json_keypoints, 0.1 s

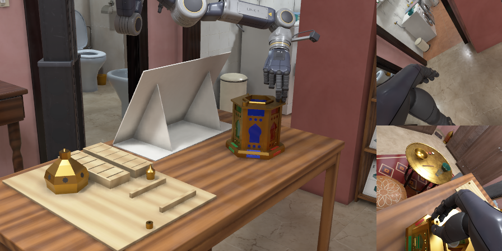R 600 -275 178, 0 -1 -100, -24 -97 1, 9, tips 14 34 125, 24 57 126, 7 59 126, -10 43 56, -22 42 51. L 244 549 354, 0 0 -100, -50 -86 0, 96, tips 15 12 123, 21 -106 124, 4 -106 125, -13 -107 122, -28 -104 102. Base. Camera 283 -1621 553, 3 94 -33, 100 -3 1
{"right": {"points": [599.9, -274.2, 298.0, 603.8, -261.0, 177.9, 596.9, -289.4, 178.1], "thumb": [13.9, 33.7, 124.5], "index": [24.2, 56.9, 126.4], "middle": [6.5, 59.1, 126.3], "ring": [-10.2, 42.9, 56.1], "little": [-21.5, 41.5, 51.2]}, "left": {"points": [243.9, 549.3, 474.5, 214.4, 499.0, 354.6, 272.8, 599.3, 354.3], "thumb": [15.1, 12.0, 123.1], "index": [21.1, -105.7, 124.2], "middle": [4.0, -106.2, 125.3], "ring": [-12.5, -106.9, 121.5], "little": [-28.1, -104.4, 102.2]}, "base": [0.0, 0.0, 0.000]}

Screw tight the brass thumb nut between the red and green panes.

{"right": {"points": [601.2, -274.3, 303.3, 600.4, -256.6, 183.3, 600.9, -292.0, 183.3], "thumb": [14.9, 29.7, 123.5], "index": [24.2, 60.9, 125.4], "middle": [6.5, 62.1, 125.3], "ring": [-10.5, 42.4, 56.5], "little": [-20.8, 40.6, 52.0]}, "left": {"points": [244.0, 549.0, 474.6, 214.4, 498.8, 354.7, 272.9, 599.0, 354.4]}}
